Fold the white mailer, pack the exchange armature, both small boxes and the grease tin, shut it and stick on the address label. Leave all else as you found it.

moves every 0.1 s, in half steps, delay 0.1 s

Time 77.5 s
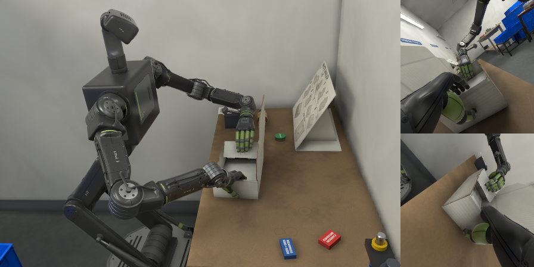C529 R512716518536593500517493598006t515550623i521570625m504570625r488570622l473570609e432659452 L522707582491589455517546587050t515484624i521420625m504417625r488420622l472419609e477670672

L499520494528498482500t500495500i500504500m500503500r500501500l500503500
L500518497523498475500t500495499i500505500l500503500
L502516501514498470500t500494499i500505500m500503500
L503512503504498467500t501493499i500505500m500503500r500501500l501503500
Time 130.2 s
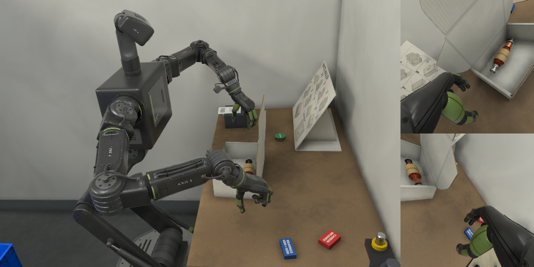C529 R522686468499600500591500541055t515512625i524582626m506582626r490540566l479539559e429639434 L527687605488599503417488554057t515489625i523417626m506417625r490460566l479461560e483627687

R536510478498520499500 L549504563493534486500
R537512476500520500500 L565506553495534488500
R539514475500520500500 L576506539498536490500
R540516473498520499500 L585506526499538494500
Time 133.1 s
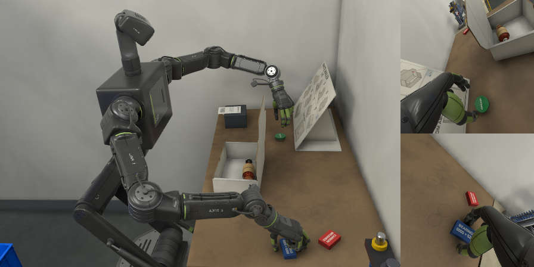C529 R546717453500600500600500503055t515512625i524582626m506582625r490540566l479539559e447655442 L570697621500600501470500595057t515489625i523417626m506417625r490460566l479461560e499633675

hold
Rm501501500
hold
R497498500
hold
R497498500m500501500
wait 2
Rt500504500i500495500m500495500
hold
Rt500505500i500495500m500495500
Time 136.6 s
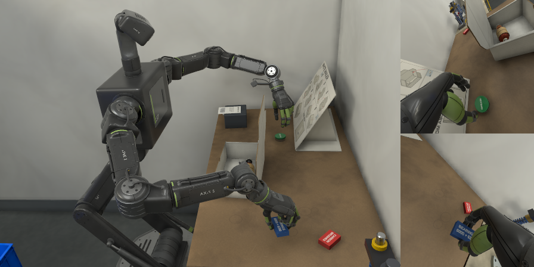C529 R540696458501600500599499512032t515521624i524567626m506568625r490542556l478542551e442646438 L570697621500600501470500595057t515489625i523417626m506417625r490460566l479461560e499633675

R426468556502468501500r500502499
R422480560502464501500
R421488562502462501500
R421492562502462501500
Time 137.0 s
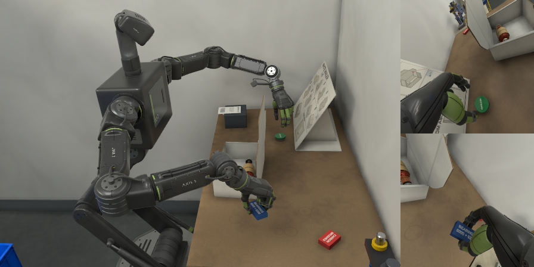C529 R524690470500600500593500536032t515521624i524567626m506568625r490543556l478542551e432640434 L570697621500600501470500595057t515489625i523417626m506417625r490460566l479461560e499633675

R425494566502462501500
R430494569502462501500
R440494573502462501500
R453494576502462501500
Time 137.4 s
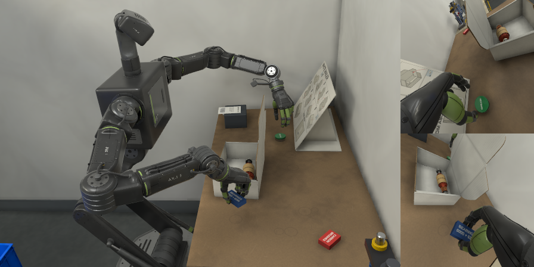C529 R508688485500600500579500561032t515521624i524567626m506568625r490543555l478542551e424637433 L570697621500600501470500595057t515489625i523417626m506417625r490460566l479461560e499633675

R468496574500460500500
R483498571501462498500
R495500566502462501500
R503500559502462501500e563528515
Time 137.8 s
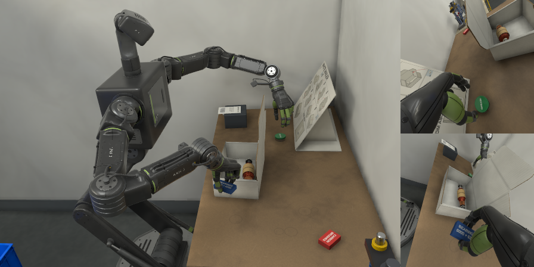C529 R502688500501600500559500581031t515521624i524567626m506568625r490543555l478542551e428640434 L570697621500600501470500595057t515489625i523417626m506417625r490460566l479461560e499633675

R509502559500462500500e564528516
R509502559501464498500e566528523
R510502563503468500500e567528526
R513500570503474500500
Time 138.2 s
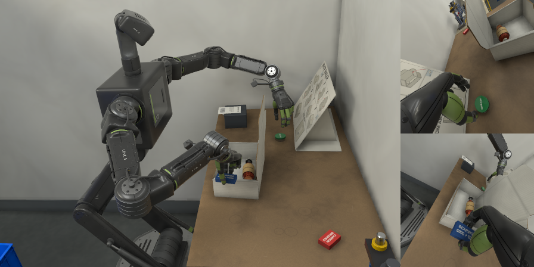C529 R504689514500600500534500594031t515521624i524567626m506568625r490543555l478542551e442646438 L570697621500600501470500595057t515489625i523417626m506417625r490460566l479461560e499633675

R514502581504482498500
R516504591507490498500
R517504596507496498500
R518504601508498496500
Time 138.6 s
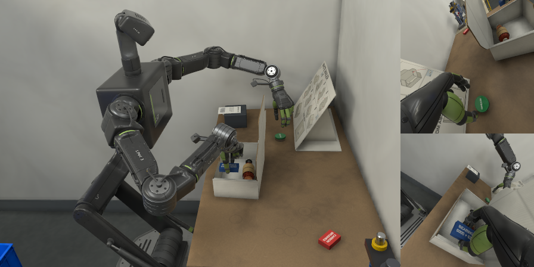C529 R508690532500600504522496597031t515521624i524567626m506568625r490543555l478542551e457653446 L570697621500600501470500595057t515489625i523417626m506417625r490460566l479461560e499633675

R518504601508500496500
R517504605510500498500
R518510598508500496500
R516520588508500496500
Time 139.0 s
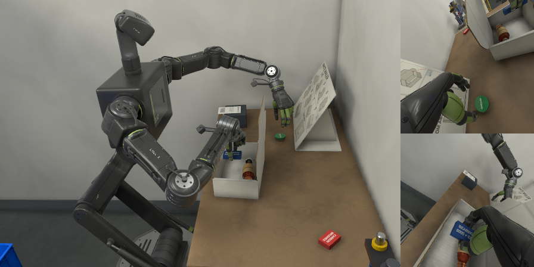C529 R512692555502600510521490597031t515521624i524567626m506568625r490543555l478542551e471659460 L570697621500600501470500595057t515489625i523417626m506417625r490460566l479461560e499633675

R511536571507502498500e527526553
R508556553
R505570532504500498500
R500574516
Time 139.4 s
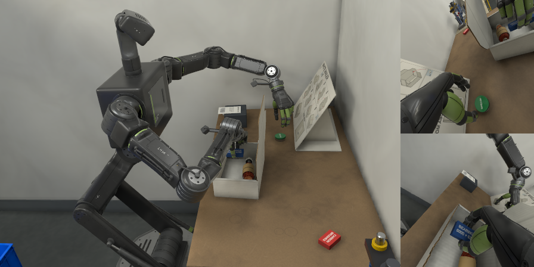C529 R515702570502599513522487597031t515521624i524567626m506568625r490543555l478542551e477666472 L570697621500600500470500595057t515489625i523417626m506417625r490460566l479461560e499633675

R499566504
R498552499
R497534497
R498514499
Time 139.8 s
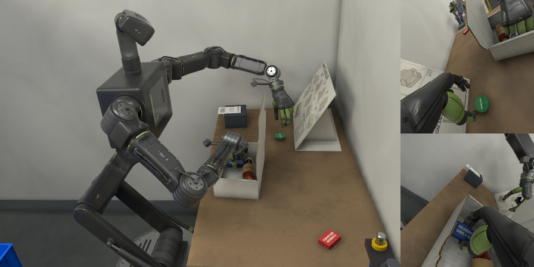C529 R515715571503599514521486597032t515521624i524567626m506568625r490543555l478542551e474672475 L570697621500600500470500595057t515489625i523417626m506417625r490460566l479461560e499633675

R498502499
hold
hold
R498498499
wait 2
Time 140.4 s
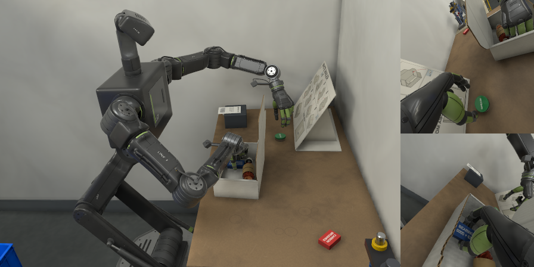C529 R515716572503599514522486597032t515521624i524567626m506568625r490543555l478542551e474673475 L570697621500600500470500595057t515489625i523417626m506417625r490460566l479461560e499633675

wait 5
Rt501509499i499495499m500496499
Rt500503500i500498500m500499500
Rt500499500i500501500m500501500
Rt500496500i500503500m500503500
Rt500494500i500506500m500506500
Rt500493500i500509500m500507500r500499502l500500503
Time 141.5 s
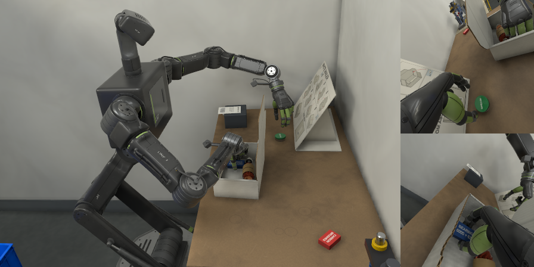C529 R515716572503599514522486597035t515520624i524569626m506570625r490543555l478542551e474673475 L570697621500600500470500595057t515489625i523417626m506417625r490460566l479461560e499633675

Ri500506500r500498506l501498505
Rt500495500r500498504l501497506
Rt500496500r500498506l500499503
Rt500496500r500499505l500500502
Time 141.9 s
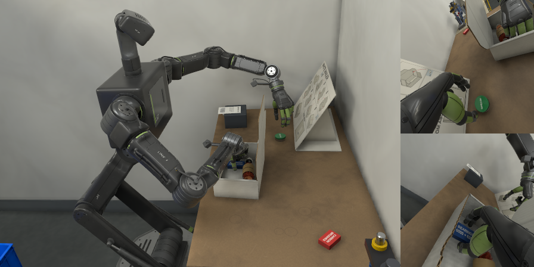C529 R515716572503599514522486597046t515515624i524577626m506577625r490541560l479540556e474673475 L570697621500600500470500595057t515489625i523417626m506417625r490460566l479461560e499633675

Rl500500502
Rr500500502
R498494499r500500501
R498474499r500500501l501500501
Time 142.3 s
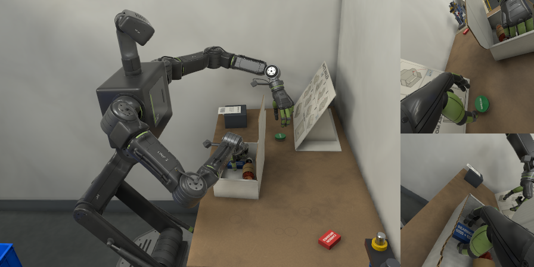C529 R515716572503599514522486597048t515514624i524577626m506577625r490540565l478540558e474673475 L570697621500600500470500595057t515489625i523417626m506417625r490460566l479461560e499633675

R497448497500500500500t500501500
R495426493t500504500l501499501
R496416486500502500500
R493418471500504500500t500503500
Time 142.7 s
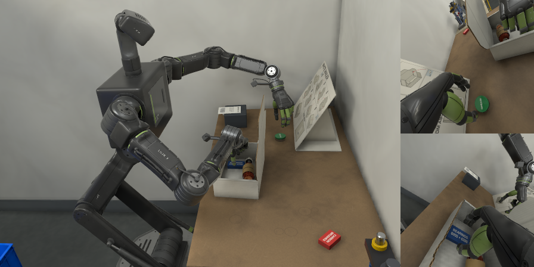C529 R515706571503599514522486597048t515514624i524577626m506577625r490540566l479539559e476669474 L570697621500600500470500595057t515489625i523417626m506417625r490460566l479461560e499633675

R490428453497508500500
R486446432495514503500
R483464416495518503500
R481480404495522503500
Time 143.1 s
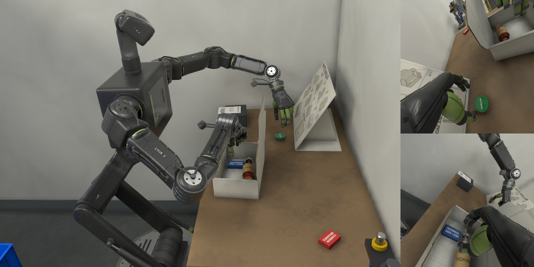C529 R514691561503599512528488595046t515516624i524577626m506577625r490540566l479539560e475662465 L570697621500600500470500595057t515489625i523417626m506417625r490460566l479461560e499633675

R480490395492524504500
R481492394492524504500
R480494395493524505500
R480494398493526505500
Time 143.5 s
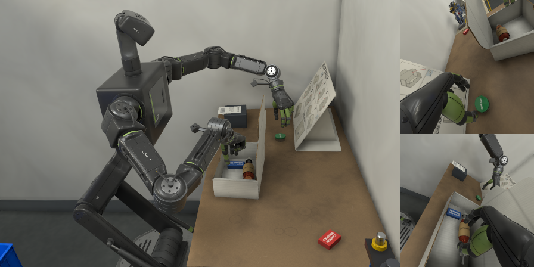C529 R510688539503600506545493589046t515516624i524577626m506577625r490540566l479539560e461656450 L570697621500600500470500595057t515489625i523417626m506417625r490460566l479461560e499633675

R480494398493526505500
R481494404493528505500
R480496408495530506500
R481498412496534507500
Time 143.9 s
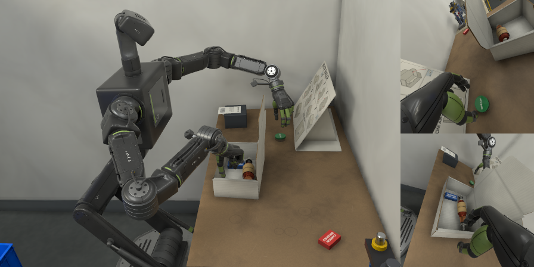C529 R506687517500600502562499579046t515516624i524577626m506577625r490540566l479539560e443649439 L570697621500600500470500595057t515489625i523417626m506417625r490460566l479461560e499633675

R485502420499536507500
R493502424499536504500
R501502426499536502500
R514500429498538499500
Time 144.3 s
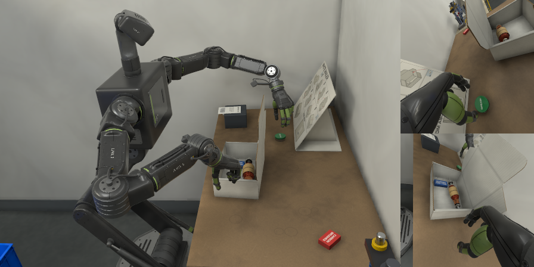C529 R503687499496600501580503560046t515516624i524577626m506577625r490540566l479539560e428641434 L570697621500600501470500595057t515489625i523417626m506417625r490460566l479461560e499633675

R528502435497536495500
R539502439497536495500
R551502444497538495500
R559502453498538496500e535514505
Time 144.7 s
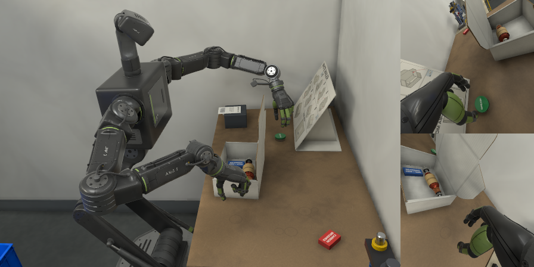C529 R509688484498600501594501535046t515516624i524577626m506577625r490540566l479539560e423637433 L570697621500600501470500595057t515489625i523417626m506417625r490460566l479461560e499633675

R567502459498538499500
R572500466498538499500
R573500472498538499500
R574500476498538499500
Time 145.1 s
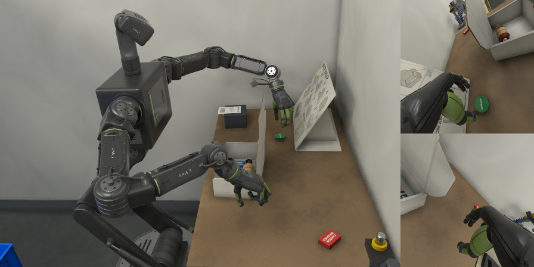C529 R522689475500600500599500510046t515516624i524577626m506577625r490540566l479539560e433642435 L570697621500600501470500595057t515489625i523417626m506417625r490460566l479461560e499633675

R576502480498538499500
R579502479498538499500
R577500478498538499500
R576500480498538499500e578510538
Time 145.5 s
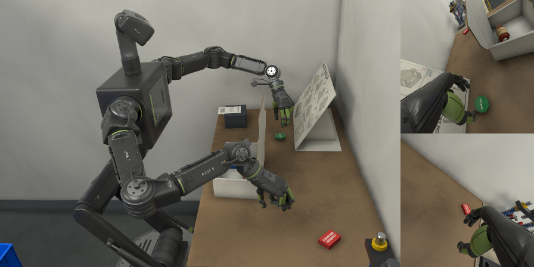C529 R541690470500600501598500478046t515516624i524577626m506577625r490540566l479539560e448649440 L570697621500600501470500595057t515489625i523417626m506417625r490460566l479461560e499633675

R576502480498538499500
R577502478498538499500
R576506480498538499500
R576510480498538499500
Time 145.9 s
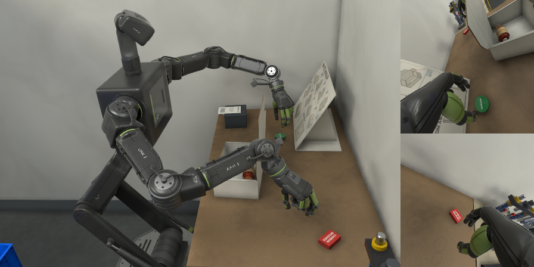C529 R558690465500600501587500451046t515516624i524577626m506577625r490540566l479539560e464651450 L570697621500600501470500595057t515489625i523417626m506417625r490460566l479461560e499633675

R575516481498538499500
R571524480498536499500
R564526482498532499500
R537516489498522499500
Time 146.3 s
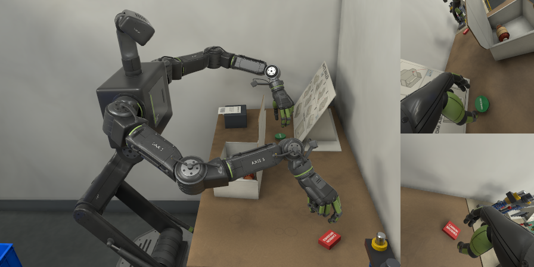C529 R575694461500600500570501429046t515516624i524577626m506577625r490540566l479539560e481650465 L570697621500600501470500595057t515489625i523417626m506417625r490460566l479461560e499633675

R511504496
hold
hold
hold
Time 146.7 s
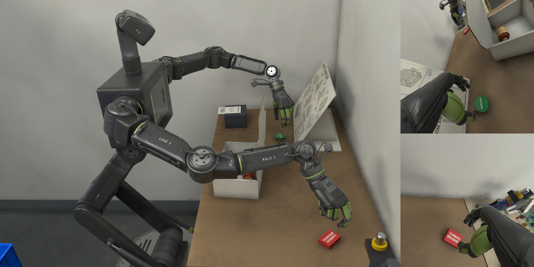C529 R580697460500600500563500422046t515516624i524577626m506577625r490540566l479539560e486649472 L570697622500600500470500595057t515489625i523417626m506417625r490460566l479461560e499633675

hold
R496530499t500493500i500507500m500507500
R494558498
R494564498m500506500
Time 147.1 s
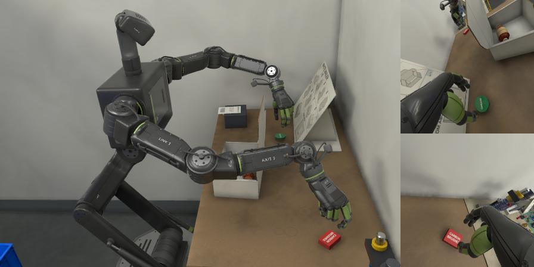C529 R580697460500600500563500422046t515516624i524577626m506577625r490540566l479539560e486650473 L570697621500600500470500595057t515489625i523417626m506417625r490460566l479461560e499633675

R496552499
R496546499
R496542499
R497532500
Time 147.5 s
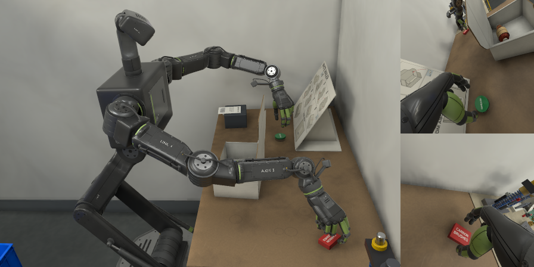C529 R579712459500600500563500422059t515510624i524584626m506584625r490540566l479539560e486654476 L570697621500600500470500595057t515489625i523417626m506417625r490460566l479461560e499633675

R498522499
R498510499
R497502500500498500500
hold
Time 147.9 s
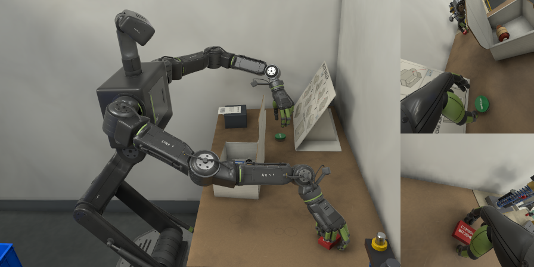C529 R579717460500600500563500422059t515510624i524584626m506584625r490540566l479539560e487656479 L570697621500600500470500595057t515489625i523417626m506417625r490460566l479461560e499633675

Ri500501499
Rt500507500i500496499m500495500
Rt500506500i500496500
Ri500495500
Rt500504500i500495500m500495500
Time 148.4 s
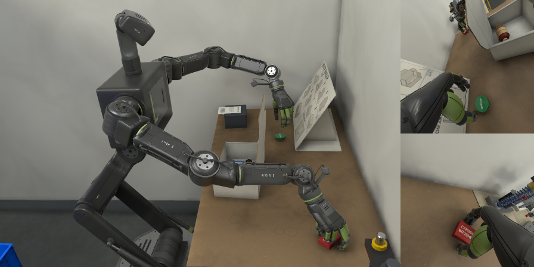C529 R579717460500600500563500423055t515512624i524582625m506583625r490540566l479539560e487656479 L570697621500600500470500595057t515489625i523417626m506417625r490460566l479461560e499633675

Rt500504500i500495500m500495500
Rt500504500i500495500m500495500
Rt500504500i500495500m500495500
Rt500504500i500495500m500495500
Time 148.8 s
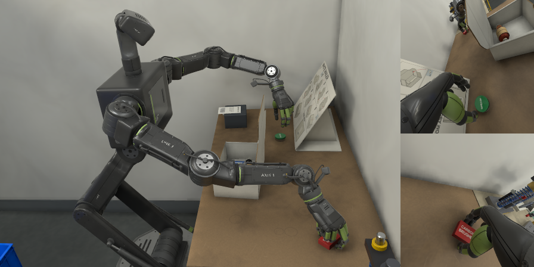C529 R579717460500600500564500423046t515515624i524575625m506577625r490540566l479539560e487656479 L570697621500600500470500595057t515489625i523417626m506417625r490460566l479461560e499633675

Rt500505500i500496500m500495500
Rt500505500i500496500m500495500
Rt500506500i500495500m500495500
Rt500506500i500501500m500495500
